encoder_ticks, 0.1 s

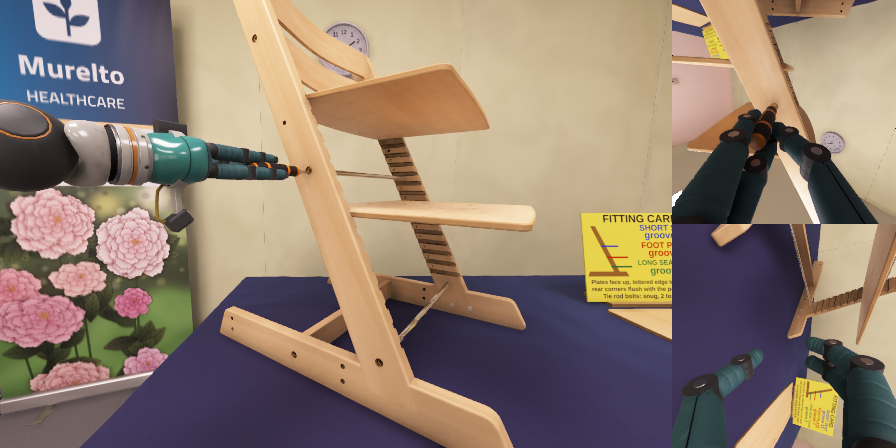R joints 1 91 -14 119 35 -17 51, 485 -388 221, 83 25 -49, 47 15 87, 46, tips 0 -32 145, 12 31 147, -12 32 146. L joints 102 76 -111 113 133 35 -121, 607 166 396, 85 -53 -1, 53 85 0, 0, tips 0 -7 148, 12 -34 158, -12 -13 157. Torso joints 485. Base. Head 5 7. Camera 200 9 364, 99 9 -13, 9 -100 0
2061,3085,1885,3400,2445,1859,2628,46,0,-32,145,12,31,147,-12,32,146,3213,2915,787,3334,3564,2447,669,0,0,-7,148,12,-34,158,-12,-13,157,485,0,0,2048,2109,2131

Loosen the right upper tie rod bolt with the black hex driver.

2061,3085,1884,3399,2445,1859,2627,46,0,-32,145,12,31,147,-12,31,146,3213,2909,789,3327,3566,2445,671,0,0,-38,123,12,30,137,-12,-29,158,485,0,0,2048,2108,2131
